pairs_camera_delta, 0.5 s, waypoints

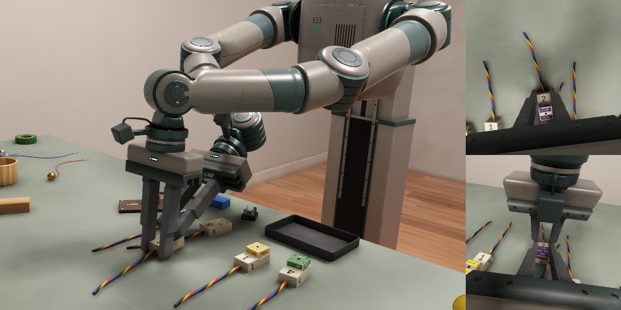R -104 120 847, -51 66 -55, -81 -16 56, 28. L -127 153 824, -11 98 17, -81 -19 56, 30. Camera 376, 5 -97 -25

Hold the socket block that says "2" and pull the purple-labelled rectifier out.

R: position x=+2 y=-5 z=-2 rotation rx=-1.0 ry=-0.4 rz=+0.3 grip=-28 | L: position x=+1 y=+6 z=+1 rotation rx=-0.2 ry=-0.2 rz=+0.3 grip=-30
